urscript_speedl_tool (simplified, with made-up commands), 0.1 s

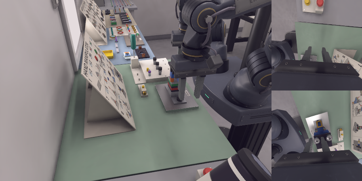R 179 358 722, -1 100 0, -100 -1 3, 29. L 141 340 472, 0 100 0, -99 0 -15, 36. Base. Camera 1323, -2 56 83, 100 4 0

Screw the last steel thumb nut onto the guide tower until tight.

right: speedl(in_tool([0.001, 0.002, -0.006, 0.01, 0.00, -0.34]), a=5)
right: rq_move(175)
left: speedl(in_tool([0.000, 0.000, 0.000, 0.00, 0.00, 0.00]), a=5)
left: rq_move(171)
set_base([0.000, 0.000, 0.00])
